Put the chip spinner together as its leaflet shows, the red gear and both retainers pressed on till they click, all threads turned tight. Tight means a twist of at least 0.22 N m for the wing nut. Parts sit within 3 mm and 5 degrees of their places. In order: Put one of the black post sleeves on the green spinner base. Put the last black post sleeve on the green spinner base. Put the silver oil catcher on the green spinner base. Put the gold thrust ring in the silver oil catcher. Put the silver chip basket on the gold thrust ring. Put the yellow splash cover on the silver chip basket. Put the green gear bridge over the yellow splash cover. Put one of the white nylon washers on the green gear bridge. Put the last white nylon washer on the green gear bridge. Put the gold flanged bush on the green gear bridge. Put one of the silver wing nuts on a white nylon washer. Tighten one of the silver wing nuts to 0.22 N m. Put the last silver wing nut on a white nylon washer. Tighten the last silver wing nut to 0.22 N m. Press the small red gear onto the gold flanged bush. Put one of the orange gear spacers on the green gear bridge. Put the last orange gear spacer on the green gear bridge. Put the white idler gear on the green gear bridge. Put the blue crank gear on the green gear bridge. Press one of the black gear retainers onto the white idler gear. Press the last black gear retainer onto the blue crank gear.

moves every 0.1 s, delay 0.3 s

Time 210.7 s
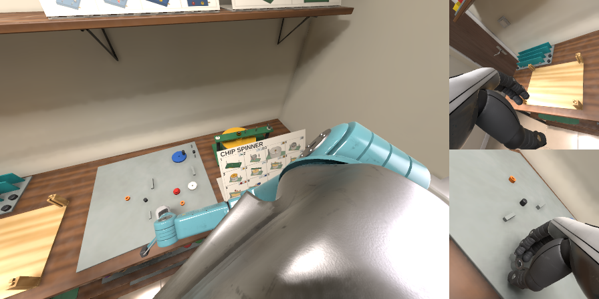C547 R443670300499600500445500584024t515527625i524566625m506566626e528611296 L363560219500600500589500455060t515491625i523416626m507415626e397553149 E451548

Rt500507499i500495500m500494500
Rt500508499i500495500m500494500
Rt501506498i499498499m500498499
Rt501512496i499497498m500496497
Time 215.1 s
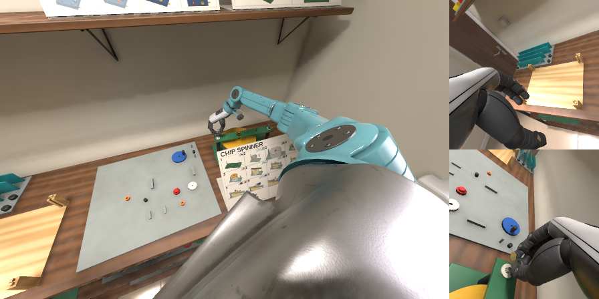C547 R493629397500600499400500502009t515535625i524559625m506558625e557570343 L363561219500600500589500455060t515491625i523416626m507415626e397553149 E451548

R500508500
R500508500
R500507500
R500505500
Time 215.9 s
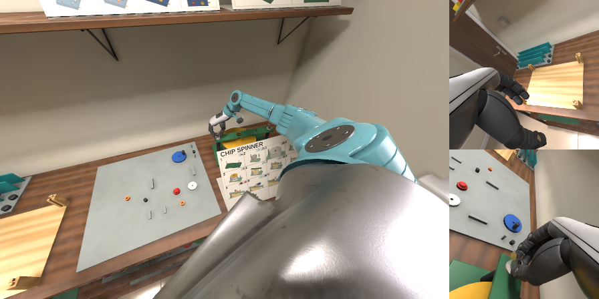C547 R493634398501600500400501503009t515535625i524559625m506557625e556572343 L363561219500600500589500455060t515491625i523416626m507415626e397553149 E451548

hold
R500502501500517499500
R500502501500534499500e529491496
R500501500501540500500
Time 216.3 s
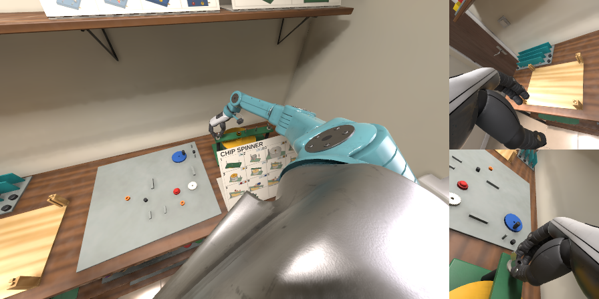C547 R493634398500600500400500503009t515534625i524559625m506557625e556572343 L363561219500600500589500455060t515491625i523416626m507415626e397553149 E451548

R500502500500539501500e520494495
R499502500500538501500e511508492
R499502500500541500500e502523488
R500501501500542500500t501511496i499495498m500495498
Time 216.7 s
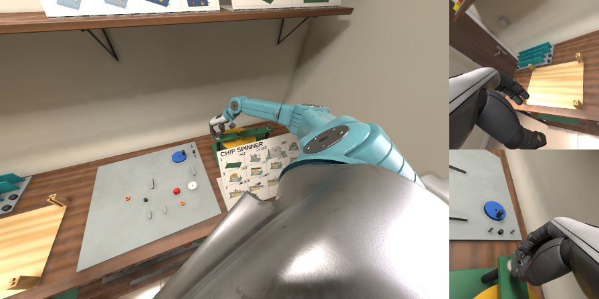C547 R493634398502600500414501551009t514534625i524558625m506557625e566569341 L363561219500600500589500455060t515491625i523416626m507415626e397553149 E451548

R500501501501529501500t501504499i500499499m500498499
R500501501501512500500t501500500i500501500m500501500
R500501501500503500500t501499500i500502500
Rt501499500i500503501m500502500
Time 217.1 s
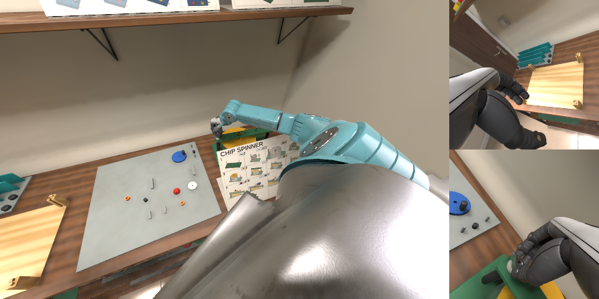C547 R493634398501600499450501587010t513533625i524558625m506557625e566576338 L363560219500600500589500455060t515491625i523416626m507415626e397553149 E451548

Rt501498500i500503500m500503500
Rt501495499i500506500m500506500
Rt502490499i500511500m500511500
Rt501488499i500513500m500513500
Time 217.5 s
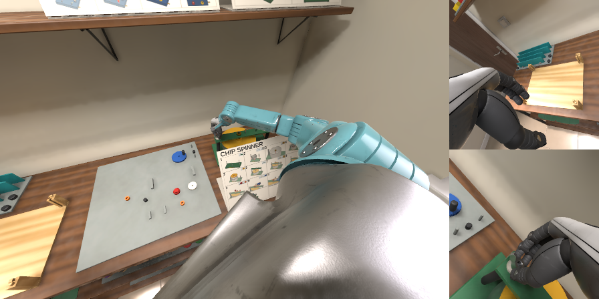C547 R493634398501600499452501588015t513531625i524561625m506560625e566576337 L363560219500600500589500455060t515491625i523416626m507415626e397553149 E451548

Rt501491500i500509500
Rt500496500
hold
R499500500
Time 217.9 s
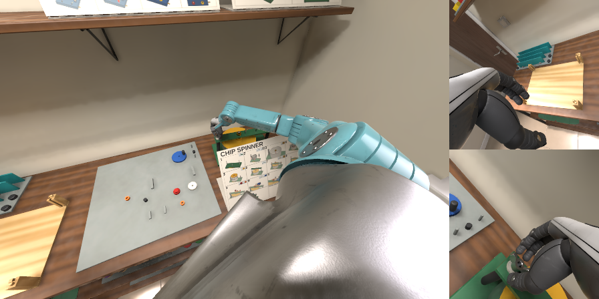C547 R493634398501600499452501588038t515520624i524573625m506572625e566576337 L363560219500600500589500455060t515491625i523416626m507415626e397553149 E451548

R491498501
R483497503
R481498507
R485500512
R491500516
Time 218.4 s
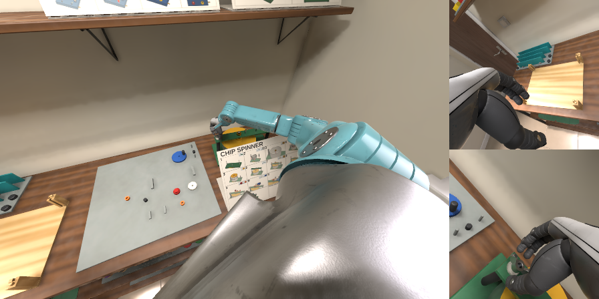C547 R491634398501600499452501588041t515519624i524574625m506574625e562577338 L363560219500600500589500455060t515491625i523416626m507415626e397553149 E451548

R496500518
R503500517t500504500
R510500515t499505500
R516500511t498506500
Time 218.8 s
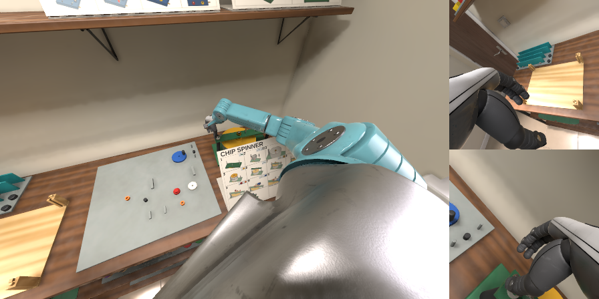C547 R486634403501600499452501588044t515515625i524574625m506574625e555579340 L363560219500600500589500455060t515491625i523416626m507415626e397553149 E451548

R519500505t497505499
R519501497t495504499
R517501491t494501499
R512502486
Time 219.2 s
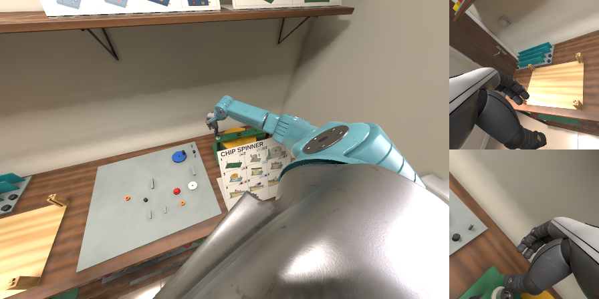C547 R489634408500600499452501588040t519520625i524574625m506574625e557577340 L363560219500600500589500455060t515491625i523416626m507415626e397553149 E451548

R506502482t495496500
R497502482t498494501
R490501484t499493501
R484500490t501493501
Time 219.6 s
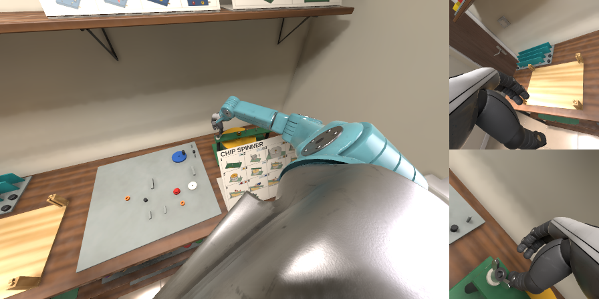C547 R495634404501600500452501588034t513525623i524574625m506574625e564576338 L363560219500600500589500455060t515491625i523416626m507415626e397553149 E451548

R482500496t503494501
R482500504t504497501
R485500510t506499501
R490499515t506502500
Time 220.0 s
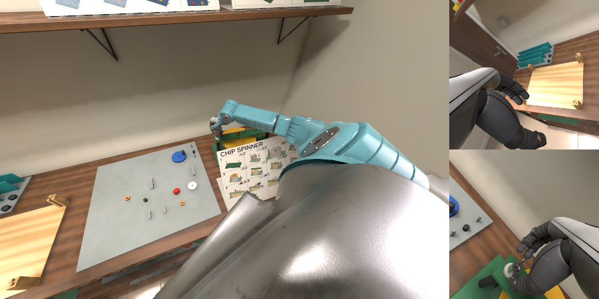C547 R490634399501600499452501588041t510518624i524574625m506574625e562578338 L363560219500600500589500455060t515491625i523416626m507415626e397553149 E451548

R496499518t506505500
R504500518t504507499
R511500515t501508499
R516500510t499508499
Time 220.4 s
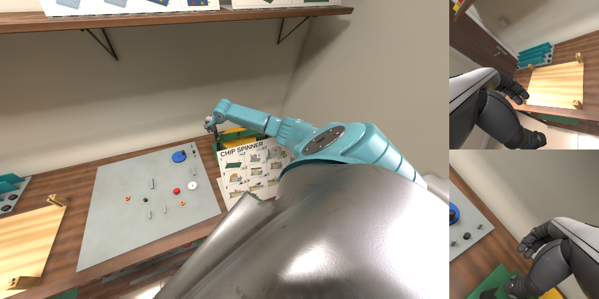C547 R485634403501600499452501588047t515512625i524574625m506574625e555579339 L363560219500600500589500455060t515491625i523416626m507415626e397553149 E451548

R519500504t496507499
R519500497t494504500
R517501491t493502500
R512502485t492497501
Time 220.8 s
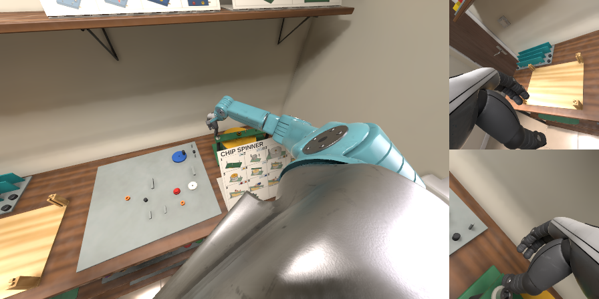C547 R489634408500600499452501588039t521520624i524574625m506574625e557578340 L363560219500600500589500455060t515491625i523416626m507415626e397553149 E451548

R506502482t493494501
R497502482t495492501
R489501485t498492501
R484501491t500493500
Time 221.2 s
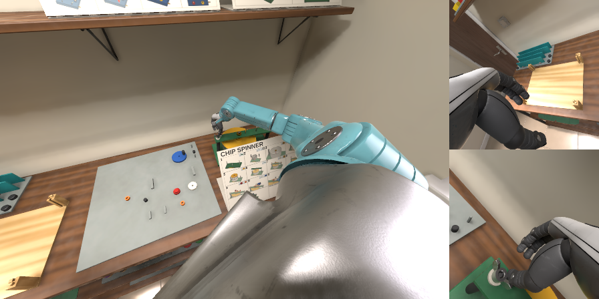C547 R494634404501600500452501588033t515527624i524574625m506574625e564577338 L363560219500600500589500455060t515491625i523416626m507415626e397553149 E451548

R482500498t503494500
R483500505
R485499510t506499500
R491499515t506502500
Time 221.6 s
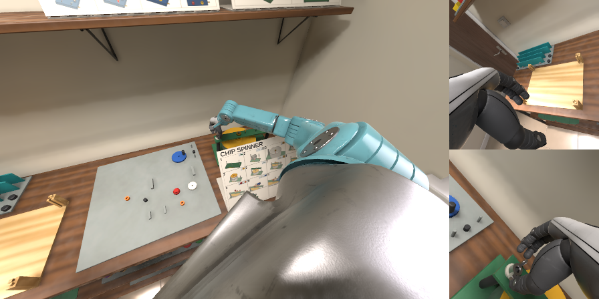C547 R490634399501600499452501588041t509518624i524574625m506574625e561579338 L363560219500600500589500455060t515491625i523416626m507415626e397553149 E451548

R497499518t506505500
R505500518t505508500
R512500515t502509500
R517500509t499509500
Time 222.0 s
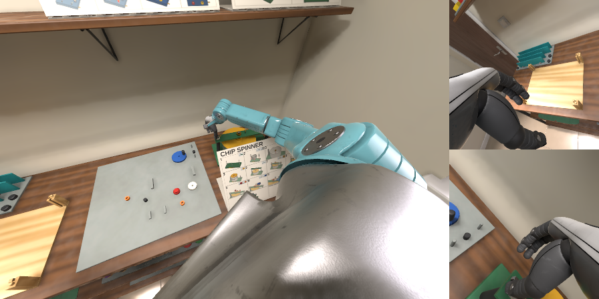C547 R485634403501600499452501588048t515512624i524574625m506574625e554579339 L363560219500600500589500455060t515491625i523416626m507415626e397553149 E451548

R520500503t496508500
R519501496t494505500
R517501490t492501500
R511502485t492497500
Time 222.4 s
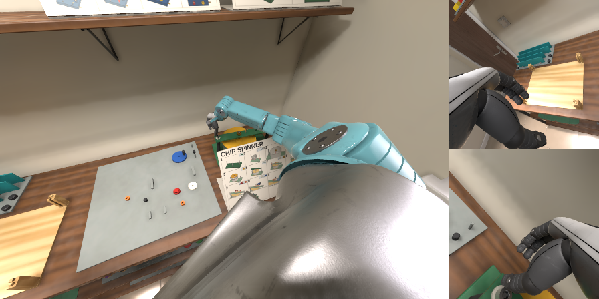C547 R489634408500600499452501588039t522521624i524574625m506574625e557578339 L363560219500600500589500455060t515491625i523416626m507415626e397553149 E451548

R505502482t493493500
R496502482t495491500
R489501486t498490501
R484501492t501492501
